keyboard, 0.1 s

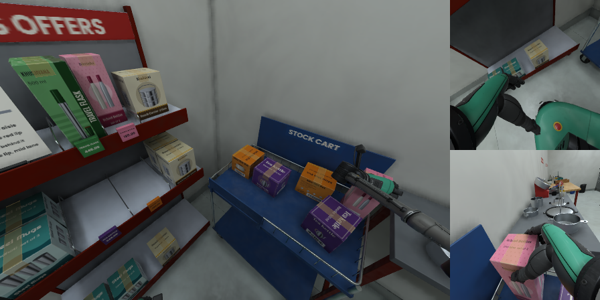R 619 484 401, 61 64 47, 71 -17 -68, 87, tips 14 -6 123, 21 100 126, 3 92 125, -13 92 122, -28 95 107. L -257 802 64, 31 95 -4, 71 -26 -66, 96, tips 15 12 123, 21 -106 124, 4 -106 125, -12 -107 122, -28 -104 102. Base. Head 0 36. Camera 1428, 0 61 79, 100 0 0

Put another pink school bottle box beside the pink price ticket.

R> d2 r20 w2 q3 x15
